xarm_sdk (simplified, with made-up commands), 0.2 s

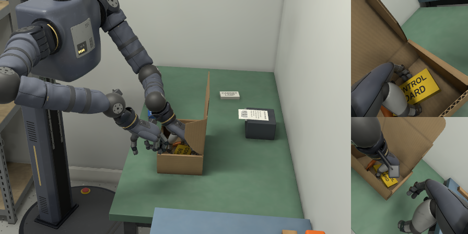R 484 -224 934, -6 9 -99, 83 56 0, 62, tips 15 8 124, 23 85 126, 6 85 125, -10 40 66, -22 39 60. L 535 -54 819, 0 0 -100, -99 -14 0, 66, tips 15 -6 124, 23 -87 126, 6 -87 126, -10 -41 61, -22 -40 57. Base. Camera 1040 -1336 1785, -33 80 -50, 92 39 2
right.set_servo_cartesian([483.5, -224.3, 934.1, -179.9, -6.0, 123.8])
right.set_gripper_position(546)
right.move_thumb(14.7, 8.4, 124.1)
right.move_index(23.5, 85.2, 125.6)
right.move_middle(6.2, 84.9, 124.9)
right.move_ring(-10.0, 40.2, 65.8)
right.move_little(-21.6, 38.7, 59.8)
left.set_servo_cartesian([535.2, -53.7, 819.0, -180.0, -0.1, -82.2])
left.set_gripper_position(587)
left.move_thumb(15.2, -5.8, 124.3)
left.move_index(23.5, -86.8, 125.6)
left.move_middle(6.1, -87.3, 125.5)
left.move_ring(-10.1, -40.9, 61.3)
left.move_little(-21.7, -39.6, 56.7)
base.move(0.0, 0.0, 0.0)

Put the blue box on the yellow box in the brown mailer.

right.set_servo_cartesian([483.5, -224.2, 934.1, -179.9, -6.0, 123.8])
right.set_gripper_position(547)
right.move_thumb(14.5, 8.6, 124.1)
right.move_index(23.5, 85.4, 125.6)
right.move_middle(6.2, 85.1, 124.9)
right.move_ring(-10.1, 39.5, 65.9)
right.move_little(-21.3, 38.6, 59.8)
left.set_gripper_position(585)
left.move_thumb(15.1, -6.3, 124.3)
left.move_index(23.5, -87.1, 125.6)
left.move_middle(6.0, -87.4, 125.8)
left.move_ring(-9.9, -41.4, 64.0)
left.move_little(-21.7, -39.6, 58.7)
